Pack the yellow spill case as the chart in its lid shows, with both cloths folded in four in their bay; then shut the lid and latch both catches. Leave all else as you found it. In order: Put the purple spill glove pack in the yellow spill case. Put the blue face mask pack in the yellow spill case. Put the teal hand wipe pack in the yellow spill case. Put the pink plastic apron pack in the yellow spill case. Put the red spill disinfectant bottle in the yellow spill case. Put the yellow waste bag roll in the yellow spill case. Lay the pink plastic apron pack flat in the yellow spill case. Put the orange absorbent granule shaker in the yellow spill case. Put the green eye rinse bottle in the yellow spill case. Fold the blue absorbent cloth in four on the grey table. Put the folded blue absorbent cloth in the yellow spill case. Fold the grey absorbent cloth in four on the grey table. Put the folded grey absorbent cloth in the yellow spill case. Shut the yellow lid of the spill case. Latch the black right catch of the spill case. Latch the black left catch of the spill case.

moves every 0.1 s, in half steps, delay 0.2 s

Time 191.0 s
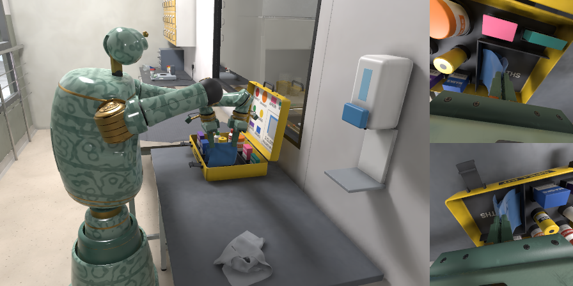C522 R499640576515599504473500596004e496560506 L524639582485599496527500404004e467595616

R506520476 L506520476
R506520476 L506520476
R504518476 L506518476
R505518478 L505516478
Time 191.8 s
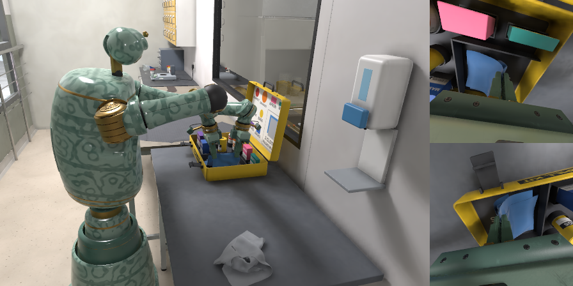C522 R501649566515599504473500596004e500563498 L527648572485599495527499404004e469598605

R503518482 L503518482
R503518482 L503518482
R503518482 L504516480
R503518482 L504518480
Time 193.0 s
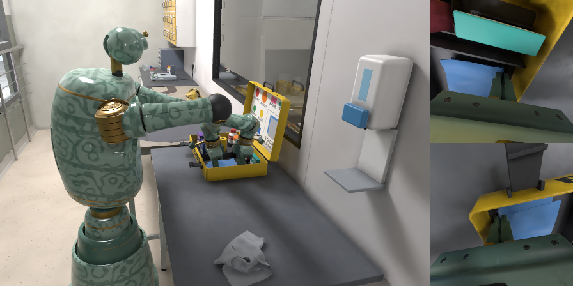C522 R504661554515599504473500596004e503569490 L530660560485599495527499404004e470600589

hold
hold
hold
hold
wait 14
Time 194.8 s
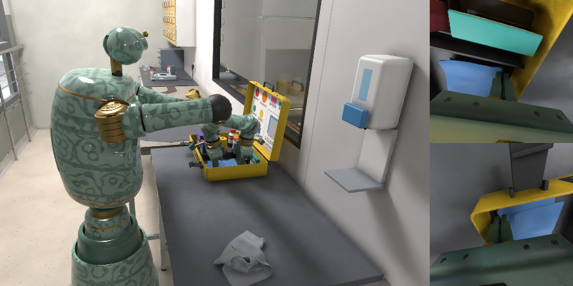C522 R505661554515599504473500596004e503570489 L530660560485599495527499404004e470600587

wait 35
R500500500500500500510 L498500499502500501504
R500500500500500500504
R500498500500500500496 L501500498500500500506
L500498500
hold
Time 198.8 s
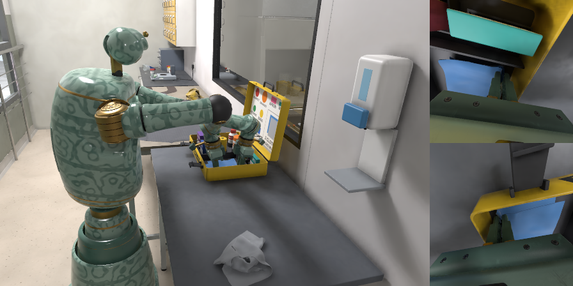C522 R505661554515599504473500596005e503570489 L530660560485599496527500404012e470600587

L498498499
hold
hold
hold
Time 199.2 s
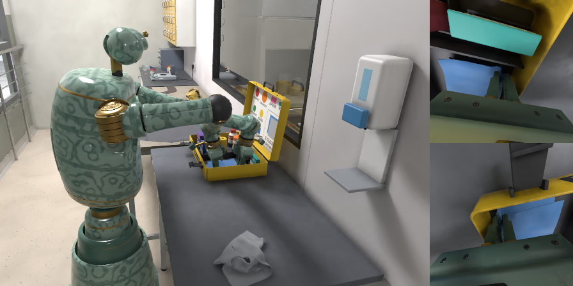C522 R505661554515599504473500596009e503569489 L530660560485599496527500404012e470600587

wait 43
R498498499500500500505 L500498500500500500505
L500496500
R500494500501500498506 L498488499
R500486500 L498476499
R497476501500500500500 L499466502
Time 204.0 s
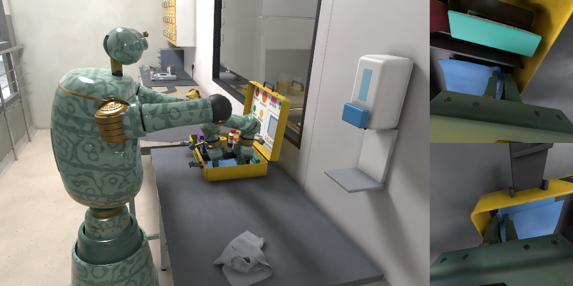C522 R505661554515599504473500596014e503569489 L530660560485599496527500404017e470599587

R497468501 L499462502
R499464502 L498460499
R498464499 L498460499
R497464501 L497460501500496500503
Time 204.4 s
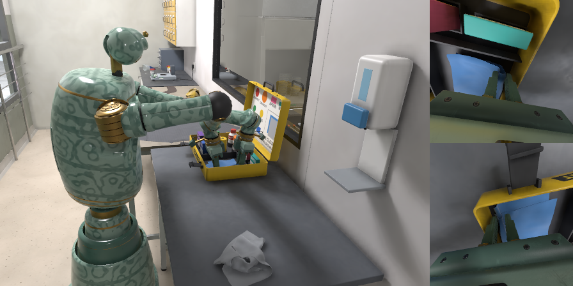C522 R505656554515599505473500596017e503566488 L530653560485599496527500404017e471598589

R497462501 L496460500501488498500
R498462490499502502503 L494462498501480498503
R495462472499506502500 L494466498503472499500
R493462456498508504505 L493468497503468497503
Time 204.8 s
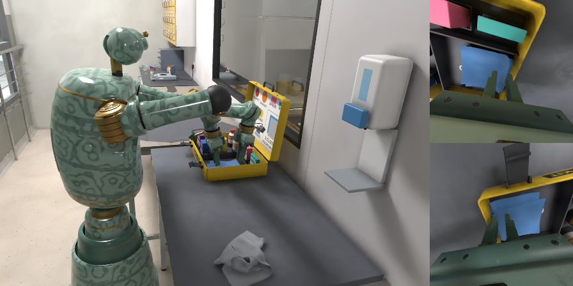C522 R504649554515599505473500596017e502561487 L530645560486599495531500405020e471595593

R492460447500510506500 L493466497503466497500
R492460447500510506504 L493464497502466496503
R492462447498510504500 L493466497502468496500
R492462447498510504503 L493466497503468497503
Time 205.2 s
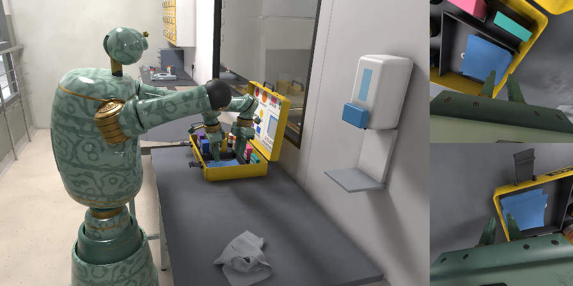C522 R503640546513599504479499598024e502555478 L528638560490599495552501414026e472593598

R490462446498510506500 L493466497503466499500
R492466451498510506503 L493468497501470498503
R494470458498508506500 L494472500501474498500
R493476469498506504500 L496478500501478498500
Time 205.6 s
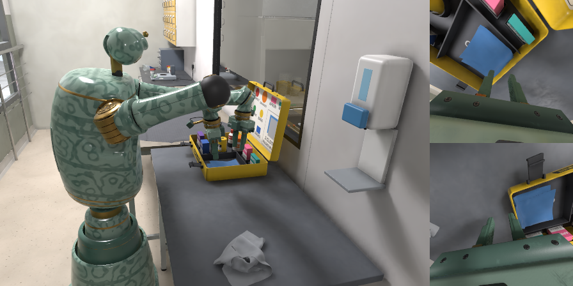C522 R502632534510599502486499599031e500550466 L527630559493600495571501430032e472589602

R495484481 L496484498503486499500
R496492488
L498496499500498500500
hold
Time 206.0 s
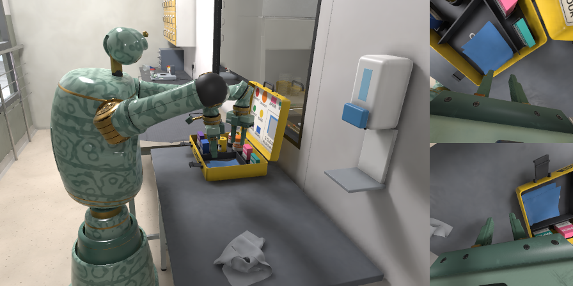C522 R501627527508600501490499600034e497547458 L526626559496600495582500443035e472586604

hold
hold
hold
hold
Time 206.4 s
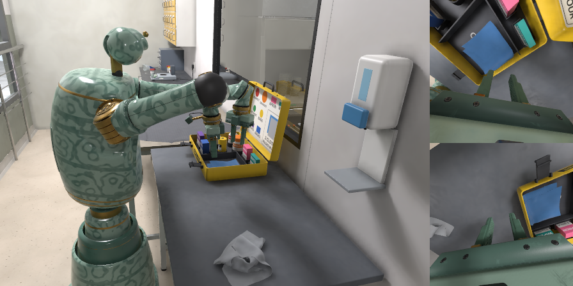C522 R501626526507600501490500600034e497547458 L526625559496600495582501443035e472585604

R499498502
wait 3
B500497499
B501489497
B501477494
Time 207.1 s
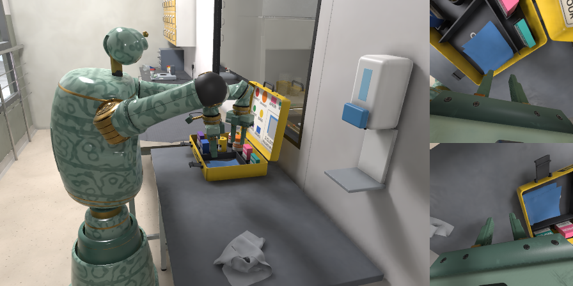C522 R501626527507600501490500600034e497547458 L526625559496600495582501443035e472585604

B502466491
R500500494 B502457489
B503449487
B503445486
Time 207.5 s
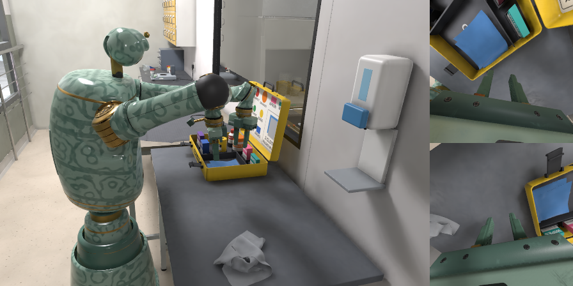C522 R504626517508600501492500600034e499547447 L529625548496600495581500442035e476585594

B503444485
B502446485
B502450487
B502457489
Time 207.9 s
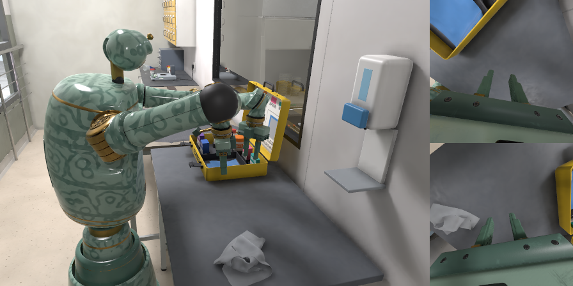C522 R510626489507600501496500600034e503547421 L537625520495600495579501439035e486585568

B502467491
B502477494
hold
hold
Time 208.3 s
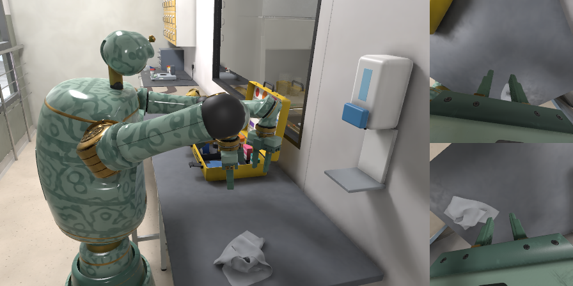C522 R515626467507600501500499600034e504547399 L543625497495600496577501436035e493585547

hold
hold
R500500496500502500500
hold
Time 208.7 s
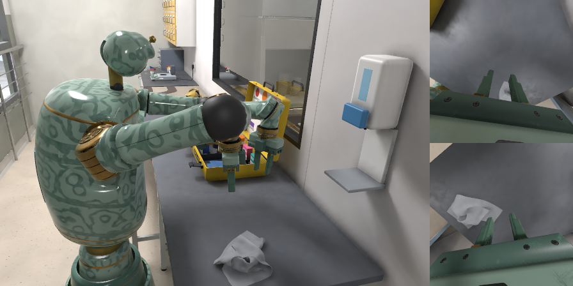C522 R515626465507600500500500600034e505547397 L543625494495600495576501436035e494585545

hold
R499498502
hold
hold
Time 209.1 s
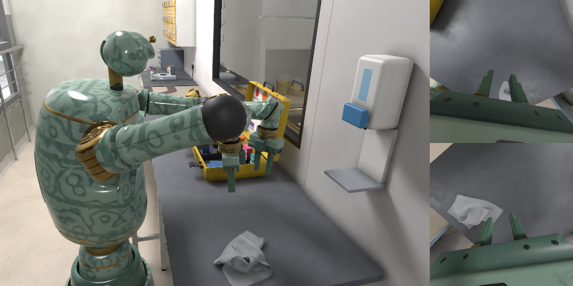C522 R515626465507600500501500600034e505547397 L543625494495600495576501436035e494585545

R499500497 L498500499500496500500
R498500495 L496500498500492500500
R498500488500502500500 L495500496500486500500
R498500484500504500500 L494500493500480500500
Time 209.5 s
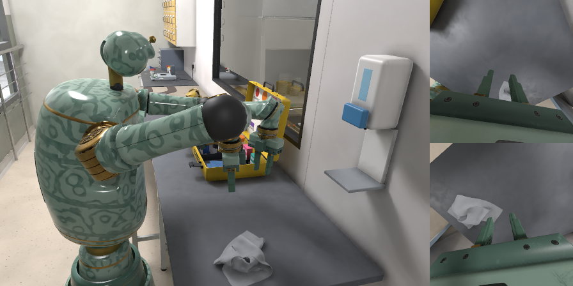C522 R515626465507600500501500600034e505547397 L543625494495600495577501436035e494585545

R496500479500506500500 L493500491501474498500
R496500474500506500500 L492502492501470498500
R496502468500506500500 L490502492500470500500
R497502462499508502500 L491502490500470500500
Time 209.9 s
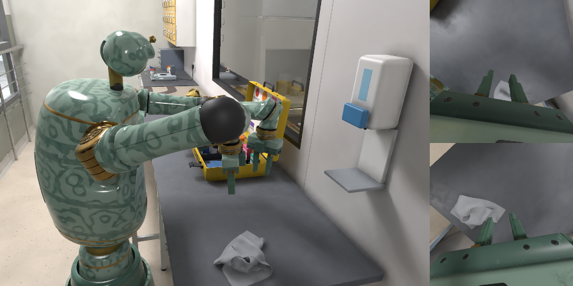C522 R515627462507600500503500600034e504547393 L542626493496600495584501446035e494585545

R496502457499508502500 L492502488500468500500
R495502455499508502500 L491502490500468500500
R495504455500510500500 L490502492500468500500
R495502455500510500500 L490502492500468500500
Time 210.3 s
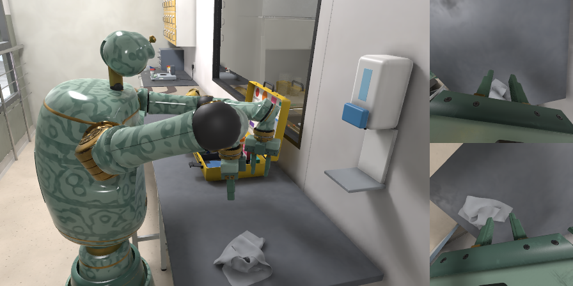C522 R515627453507600500509500600034e501548386 L541627491498600494595500470035e494584546

R493502454499510502500 L491504490500468500500
R495502455499510502500 L491504485500468500500
R497504455500508500500 L490506483500470500500
R497504455500510500500 L486510481498470499503
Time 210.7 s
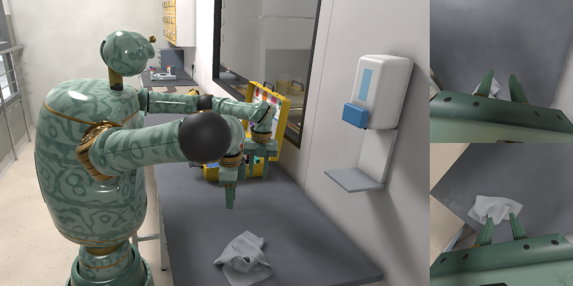C522 R514628445506600500515499599034e496550376 L539627489499600494600500491035e494583547

R499506456499510502500 L486512477498468499500
R504508460499510502503 L485514474498468499500
R508512460499512502500e481528468 L484514471498468499500
R512514462500512504504e485540470 L483516469498468499500
